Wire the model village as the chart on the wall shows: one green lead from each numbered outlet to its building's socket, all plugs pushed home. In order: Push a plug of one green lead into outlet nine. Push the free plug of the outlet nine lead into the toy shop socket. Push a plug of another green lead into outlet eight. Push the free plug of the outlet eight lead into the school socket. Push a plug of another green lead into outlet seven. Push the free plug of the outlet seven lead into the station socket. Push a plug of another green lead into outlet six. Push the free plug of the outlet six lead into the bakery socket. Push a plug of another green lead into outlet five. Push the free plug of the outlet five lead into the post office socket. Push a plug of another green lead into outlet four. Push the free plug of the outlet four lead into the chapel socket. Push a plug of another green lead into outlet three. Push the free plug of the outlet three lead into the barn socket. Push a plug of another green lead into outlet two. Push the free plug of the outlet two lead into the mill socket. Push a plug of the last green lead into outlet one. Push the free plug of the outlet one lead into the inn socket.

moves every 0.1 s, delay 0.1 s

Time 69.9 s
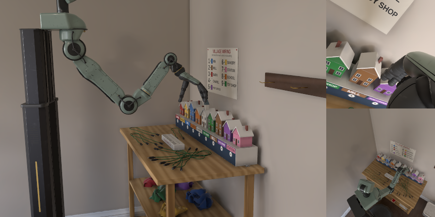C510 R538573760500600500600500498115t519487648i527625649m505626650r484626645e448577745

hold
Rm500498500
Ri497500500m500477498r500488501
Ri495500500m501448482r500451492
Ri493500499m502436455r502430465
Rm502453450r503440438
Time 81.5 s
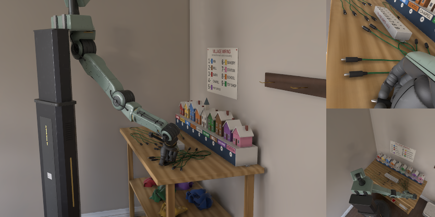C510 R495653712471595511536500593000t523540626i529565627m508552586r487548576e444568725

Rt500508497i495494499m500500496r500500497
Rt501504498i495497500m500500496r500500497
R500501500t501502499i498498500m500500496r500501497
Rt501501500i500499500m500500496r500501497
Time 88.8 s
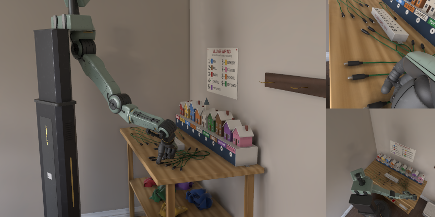C510 R493651710472595512540501592019t522529629i523583631m508552589r487548580e439572727

R500508500
hold
hold
R500502500t500502500i500498500
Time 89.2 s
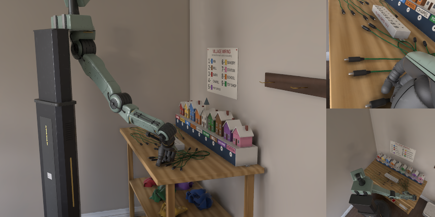C510 R493653710472595512540501592019t523529629i523583630m508552589r487548580e440571726

Rt499505500i500495500
Rt499505500
R500502501i500495500
Ri500495500
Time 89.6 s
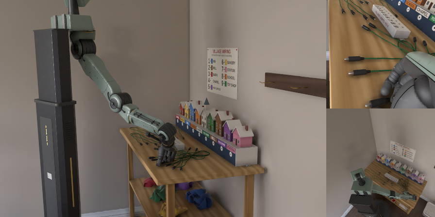C510 R493653709472595511540501592013t523533629i523578630m508552589r487548580e440571726

Rt499502500
Rt499503500i500495500
Rt500504500i501495500
hold
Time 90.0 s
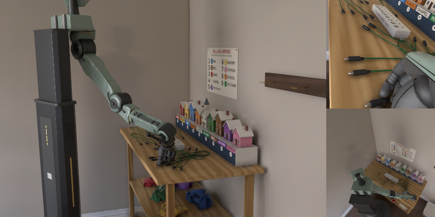C510 R493653710472595511540501592007t523536628i524572630m508552589r487548580e440571726

Rt500504500i501496500
Rt500501499i500498499
Rt500508497i501492496m500500497r500500497
Rt501515493i502486492m500500496r500500496
